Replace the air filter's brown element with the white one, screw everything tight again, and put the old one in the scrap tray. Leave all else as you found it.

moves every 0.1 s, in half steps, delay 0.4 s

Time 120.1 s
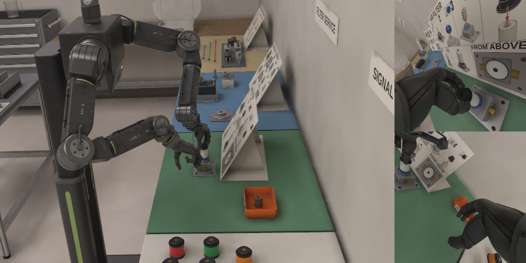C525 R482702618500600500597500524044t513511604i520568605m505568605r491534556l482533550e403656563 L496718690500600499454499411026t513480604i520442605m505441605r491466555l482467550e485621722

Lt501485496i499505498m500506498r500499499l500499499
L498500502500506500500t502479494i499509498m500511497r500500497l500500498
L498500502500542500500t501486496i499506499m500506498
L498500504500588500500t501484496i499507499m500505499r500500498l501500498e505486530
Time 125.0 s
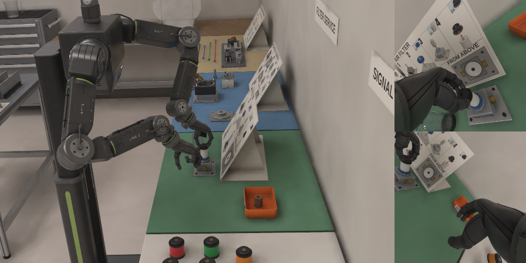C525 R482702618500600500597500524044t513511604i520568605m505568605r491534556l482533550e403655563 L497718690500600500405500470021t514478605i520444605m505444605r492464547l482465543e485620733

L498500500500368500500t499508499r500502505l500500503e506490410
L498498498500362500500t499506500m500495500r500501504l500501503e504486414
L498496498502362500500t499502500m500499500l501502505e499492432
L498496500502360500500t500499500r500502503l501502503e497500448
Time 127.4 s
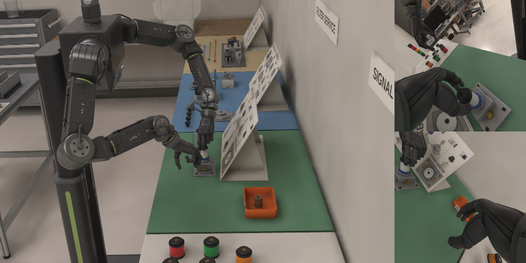C525 R482702619500600500597500524044t513511604i520568605m505568605r491534556l482533550e403655563 L497719690500600502514499599038t513486604i520435605m505435605r492466555l482467550e477621757

L494500508504368500500e457596539
L494502508504364502500e449620527
L494502510502362502500e458616495
L494502506502362502500e481590454
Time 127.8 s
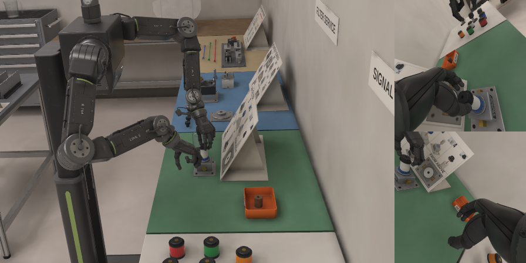C525 R483702618500600500597500524044t513511604i520568605m505568605r491534556l482533550e403656563 L497718689500600498446502584038t513486604i520435605m505435605r492466555l482467550e480614753

L492502500502372500500e540508395
L494500498502386500500e573442352
L502496502504398498500e575412342
L504494506506392498500e549426355
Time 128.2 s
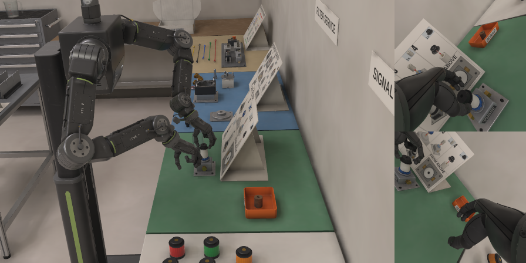C525 R482702619500600500597500524044t513511604i520568605m505568605r491534556l482533550e403656563 L497718690499600499402500521038t513486604i520435605m505435605r492466555l482467550e474631757

L502494504504382498500t500499500i500501500e525450375
L500494502504398498500t500494500i500507500m500506500e510474412
L498494500502432500500t500492500i500508500m500508500
L498496502502468500500t500491499i499504499m500504499l500500499e501492474
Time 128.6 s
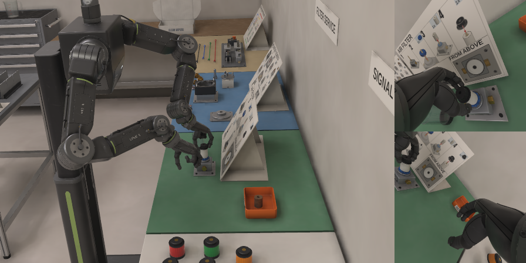C525 R483702618500600500597500524044t513511604i520568605m505568605r491534556l482533550e403656563 L496719690499600498412498453038t513486604i520435605m505435605r492466555l482467550e481628738

L498498502t500499500i500502500m500501500l500501500
Lt500497500i500504500
Lt501491498i500504499m500505499
L498498502500500500500t502479493i499510497m500511496r500500498l501499498
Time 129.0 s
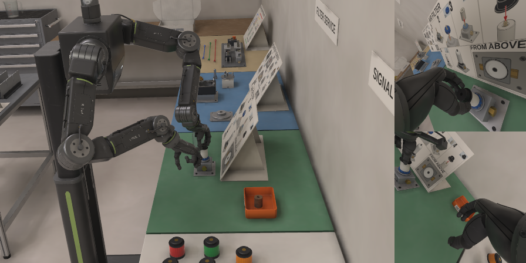C525 R482702618500600500597500524044t513511604i520568605m505568605r491534556l482533550e403655563 L497719690500600499453500412029t513482604i520441605m505440605r492466555l482467550e485622722

Lt503475490i498511496m500513495l501500498
L498498502500512500500i498511497r500500497
L500500502500552500500t502474490i498514496m499512496l500500498e502490514
L500500504500596500500t502473489r500500498e501498550
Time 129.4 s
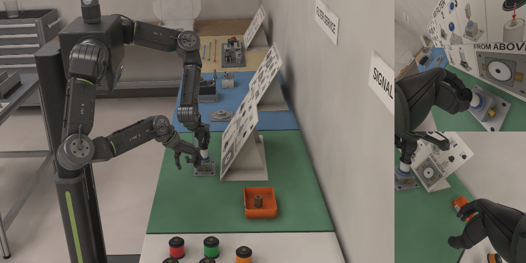C525 R482702618500600500597500524044t513511604i520568605m505568605r491534556l482533550e403656563 L497719690500600500457500410023t513478604i520444605m505441605r492466555l482468550e485621720

L498500504500624500500t501480493i499511497m500509497r500500498l501500498e496508588
L498500502498634500500t502478492r500500498l501499498e488514610
L498500502498636500500r500500498e479516622
L498500502498636500500t502478492r500500498l500500498e467514635
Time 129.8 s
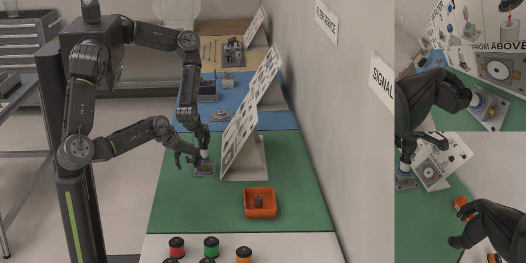C525 R482702618500600500597500524044t513511604i520568605m505568605r491534556l482533550e403656563 L497719690500600500449500414019t513476604i519444605m505444604r492466552l483467548e485621721

L498500502500636500500t502480493i499509497m500508497r500500498l500500498e457514635
L498500502500636498500t502481494i499508498m500507498r500499498e460498613
L498500502498636498500l500499499
L500500502498638498500t502482494i498507498
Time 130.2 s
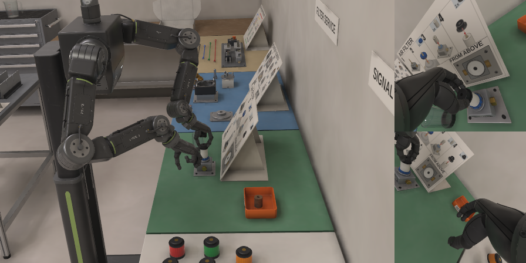C525 R482702618500600500597500524044t513511604i520568605m505568605r491534556l482533550e403655563 L497719690500600500404500471019t512477604i520446605m505445604r492466550l483466545e484622736

L500500502498638500500r499499499
L500500502500638500500t503483495i499506498m499506498l500499500
L500500502500636500500r499499499
L498500502502636500500t502482494
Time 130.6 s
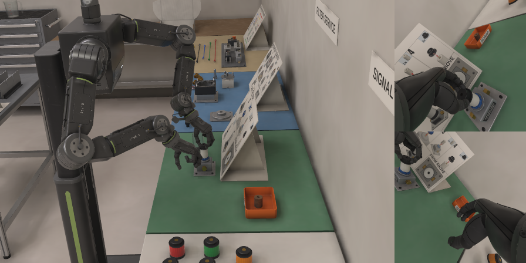C525 R482702619500600500597500524044t513511604i520568605m505568605r491534556l482533550e403655563 L497719690500600500413500548020t512477604i520446605m506444605r492466548l482466543e478622755

L498498500500636500500e513522460
L498498500500636500500t501481494i499508498r500499500e507546458
L498500502502636500500t501479493m500506498e505556448
L498500502504636500500
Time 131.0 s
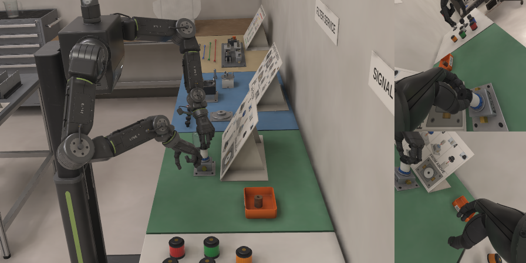C525 R482702619500600500597500524044t513511604i520568605m505568605r491534556l482533550e403655563 L497719690501600500475501597020t513478604i520446605m505445605r491465547l482465543e479616756

L498500500504636500500e512542408
L498500500502636500500t501481494
L498500500502636500500t501482494
L498500500502636500500t501483494
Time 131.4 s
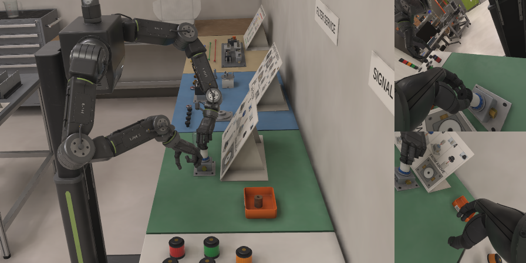C525 R483702619500600500597500524044t513511604i520568605m505568605r491534556l482533550e403655563 L497719690501600499552501585020t514477604i520445605m504445605r491464547l482465543e481621749

L498500500502636500500i498508498
L498500500502636500500t501483495
L498500500502636500500
L498500502502636500500
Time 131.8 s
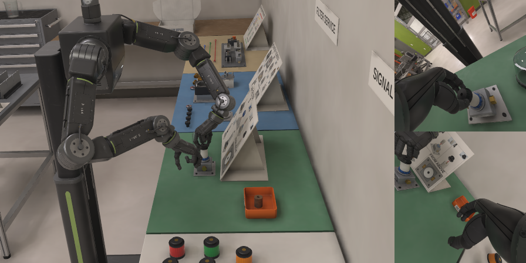C525 R483702618500600500597500524044t513511604i520568605m505568605r491534556l482533550e403655563 L497719690500600499598500522019t513477604i520445605m504445605r491464547l482465543e483626734

L498500502500636500500e503480466
L498500502500634500500e504484484
L498500502500628500500t497483495m501505498e504486500
L498500502500618498500
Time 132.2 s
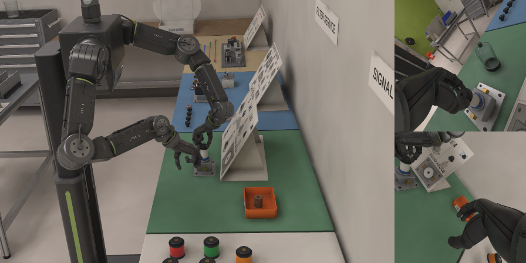C525 R482702618500600500597500524044t513511604i520568605m505568605r491534556l482533550e403655563 L497719690500600500584500446020t514477604i519445605m504445605r491464547l482465543e483625719

L498500502500606498500t494484494e504482504
L498500502500594500500t492485495e504484510
L498500502500582500500
L496500502500566500500t491485495
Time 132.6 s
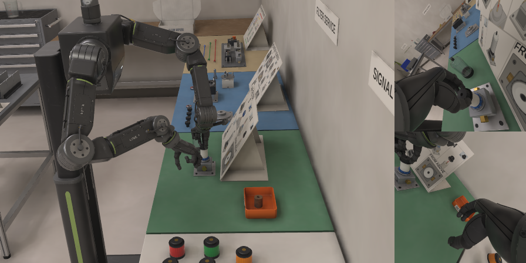C525 R482702618500600500597500524044t513511604i520568605m505568605r491534556l482533550e403656563 L497719690499600500520500402019t517477604i519444605m504446605r491464547l482465543e484622715

L494500502500542500500t490485495i500507498
hold
Lt488487495i500505498m501506498
hold
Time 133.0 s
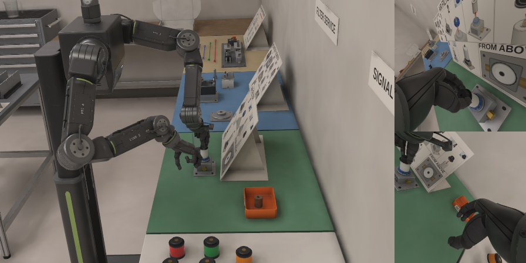C525 R483702618500600500597500524044t513511604i520568605m505568605r491534556l482533550e403656563 L497719690500600500463500407018t518476604i519445605m505445605r491464547l482465543e485619717

hold
L492500504498496500500t495492497i500503499m500505498
L492500504498494500500t498498500i500501500m500501500
Lt500501500i500499500m500499500
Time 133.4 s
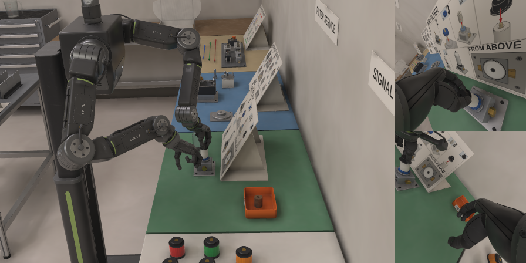C525 R483702618500600500597500524044t513511604i520568605m505568605r491534556l482533550e403655563 L497719690500600500446500416017t519474604i520446605m505444605r491464547l482465543e485617717

L494500504500496500500t499502500i500499500m500498500
Lt498502500i500498500m500498500
Lt498502500i500498500m500497500
Lt496508500i499493500m500493500r500500501l500500501
Lt494510500i499492500m499491500r500500503l500501503
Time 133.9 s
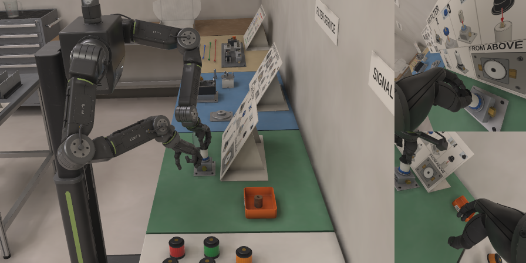C525 R483702618500600500597500524044t513511604i520568605m505568605r491534556l482533550e403655563 L497719690500600500447500415018t521475604i520445605m506443605r491464547l482465543e485617717

Lt494509500i500494500m500495500r500501504
Lt496504500m500499500r500502506l501502504
L498498502500476500500t498504500i500495500m500497500l500501503
L498496502500436500500t499509501i500490501m500492501l500500502
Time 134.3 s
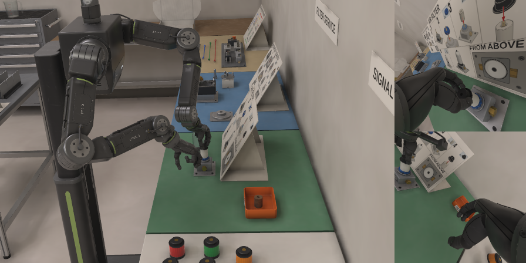C525 R482702618500600500597500524044t513511604i520568605m505568605r491534556l482533550e403655563 L497719690500600500448500415026t519479604i520442605m506439605r491464547l482465543e485617717

L498494502500398500500t499514501i500485501m500486501r500500502l500500501e494528498
L498494502500376500500i500489500m500489500l500500501e494522490
L498494502500370500500e496512484
L498492500500368500500e496508492
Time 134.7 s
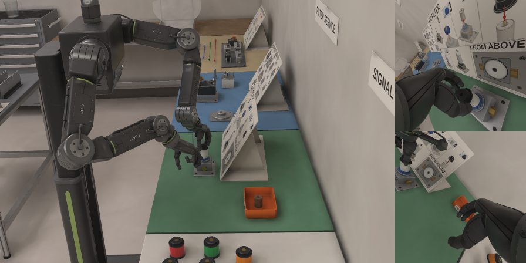C525 R482702618500600500597500524044t513511604i520568605m505568605r491534556l482533550e403655563 L497719690500600500451500413040t513487604i520435605m505434605r492466553l482467548e485618717

L498492500500370500500l501500501e496512508
L498492500498370500500e499516524
L498494502498370500500
L500494504498368500500
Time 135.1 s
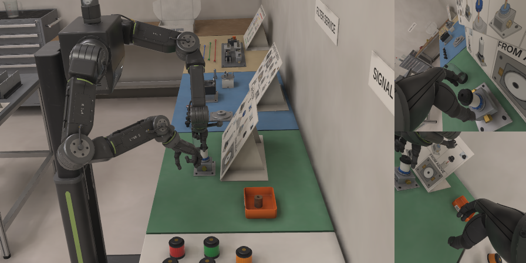C525 R483702618500600500597500524044t513511604i520568605m505568605r491534556l482533550e403656563 L497718691500600500514500401067t512501605i520421605m505421605r492466555l482467549e484621716

L498494504500368500500
L498494504500368500500
L498494504498370500500
L498494504498370500500
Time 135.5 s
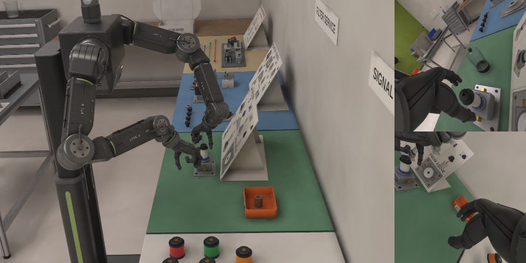C525 R482702618500600500597500524044t513511604i520568605m505568605r491534556l482533550e403655563 L497717690500600500579500439068t512501605i520421605m505420605r492466555l482467550e484623719

L498492504498370500500e482486606
L498492502498368500500e480478600
L498492502498368500500e476474597
L498492502498368500500
